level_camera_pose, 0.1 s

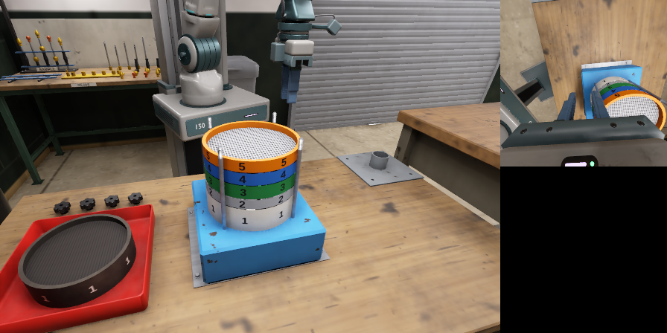R 91 168 629, -1 100 -1, 25 -1 -97, 30. Base. Camera 461, 0 50 87, 100 -1 0
R523542407499600499525499403030 B500500500

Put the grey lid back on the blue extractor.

R537546414499600499525500403030
